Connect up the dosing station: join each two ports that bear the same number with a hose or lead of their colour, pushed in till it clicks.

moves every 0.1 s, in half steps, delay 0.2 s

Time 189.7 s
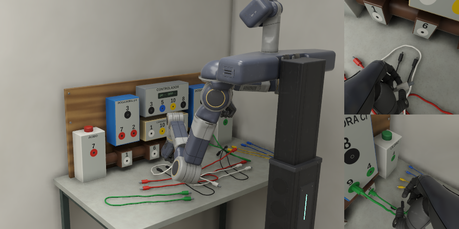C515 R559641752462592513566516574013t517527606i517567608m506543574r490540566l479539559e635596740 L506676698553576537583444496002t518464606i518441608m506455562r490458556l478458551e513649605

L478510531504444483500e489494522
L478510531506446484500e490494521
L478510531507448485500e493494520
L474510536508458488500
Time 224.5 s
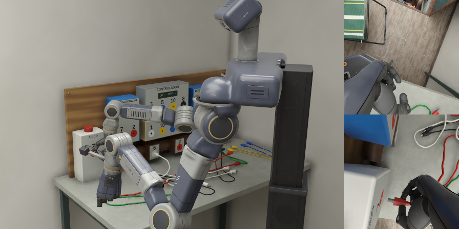C515 R419664669427568493565573522002t514535606i518559609m507546561r490544555l478543550e515617663 L440662580477560576509423564013t517473606i517433608m506457574r490460566l478461559e500647508

R498498506
R498498506t505518490i504481488m500500501r500500501
R497498503t506521487i505479485
R497498503t506524485i505477483l501500500
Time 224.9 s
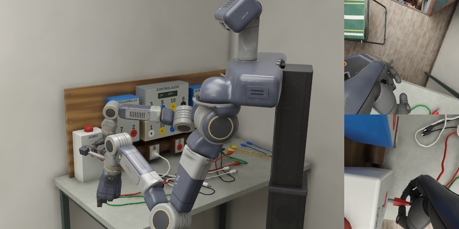C515 R418664671426567496565573521002t514535606i518558609m507545562r490543555l477542550e514617662 L440662580477560576509423564013t517473606i517433608m506457574r490460566l478461559e500647508

R496498505t507526482i506475480
R495498506t508528480i507473478
R494496508t508529479i507472477
R494496508
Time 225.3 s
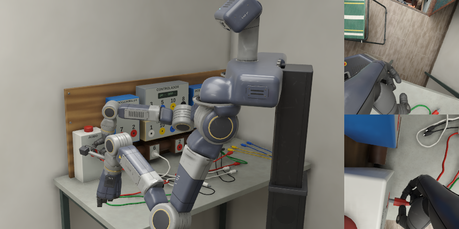C515 R417664672426567496565573521002t514535606i518558608m507545562r490543556l478542550e513616662 L440662580477560576509423564013t517473606i517433608m506457574r490460566l478461559e500647508

R494496510
hold
hold
hold
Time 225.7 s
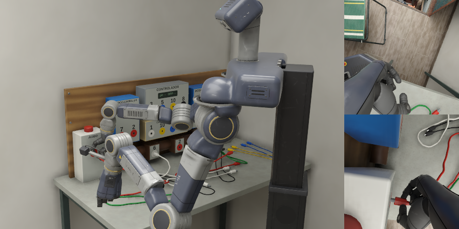C515 R416664673426567496565573521001t513537605i518559608m507545562r490543556l478542550e512615661 L440662580477560576509423563013t517473606i517433608m506457574r490460566l478461559e500647508

R503496500e502494507
R509496492
R513498485
R517498480
R518496479
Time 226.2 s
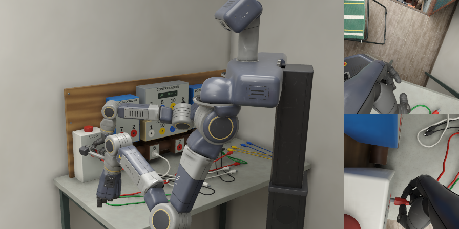C515 R417664672426567496565573521001t514536605i518559608m507545562r490543556l478542550e513616663 L440662580477560576509423564013t517473606i517433608m506457574r490460566l478461559e500647508

R517498480
R510500488
hold
hold
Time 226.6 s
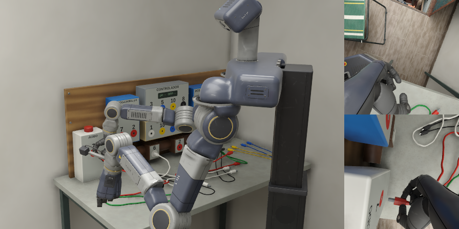C515 R420664668426567496565573521001t514536605i518559608m507545562r490543556l478542550e516618663 L440662580477560576509423564013t517473606i517433608m506457574r490460566l478461559e500647508

hold
hold
hold
hold
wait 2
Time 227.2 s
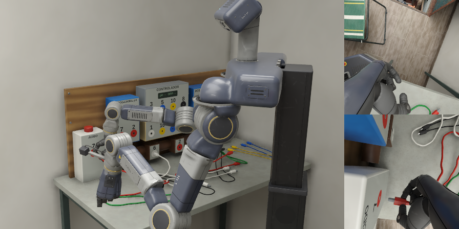C515 R420664668426567496565573521001t514536605i518559608m507545562r490543556l478542550e516618663 L440662580477560576509423564013t517473606i517433608m506457574r490460566l478461559e500647508

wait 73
R496496507502500501500
R493496515503498503500
R494496513
R495498509
R496498505
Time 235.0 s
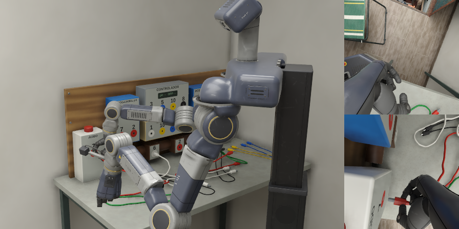C515 R419664670425566496564573523001t514536605i518559608m507545562r490543556l478542550e515618663 L440662580477560576509423564013t517473606i517433608m506457574r490460566l478461559e500647508

R497498503
R497498503
R497498503
R498498506
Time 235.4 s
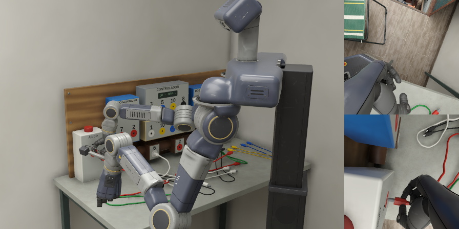C515 R417664672425566496564573523001t514536605i518559608m507545562r490543556l478542550e514617663 L440662580477560576509423564013t517473606i517433608m506457574r490460566l478461559e500647508

R496498507
R495496509
R495496509
R495496509
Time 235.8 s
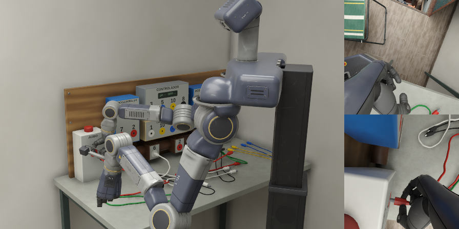C515 R417664673426567496564573522001t513537605i518559608m507545562r490543556l478542550e513616663 L440662580477560576509423563013t517473606i517433608m506457574r490460566l478461559e500647508

hold
hold
R494494510502502501500
R490492512500502500500
R490492512498502499500
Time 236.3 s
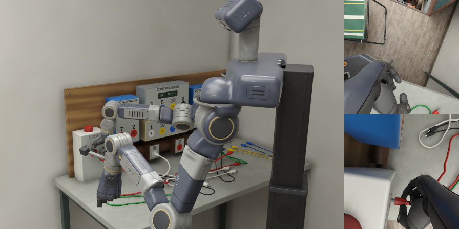C515 R416664673426567496564573522001t513537605i518559608m507545562r490543556l478542550e512615662 L440662580477560576509423563013t517473606i517433608m506457574r490460566l478461559e500647508

R490492515
R487492518502502501500
R485490521500502500500
R482490524499504502500
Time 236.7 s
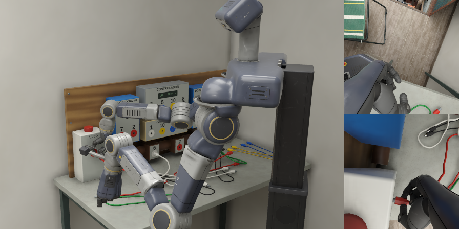C515 R415664674426568497566573521000t512538605i518561608m507545562r490543556l478542550e510613661 L440662580477560576509423563013t517473606i517433608m506457574r490460566l478461559e500647508

R481490526
R485490521500502500500
R489488519t509523483i508467475
hold
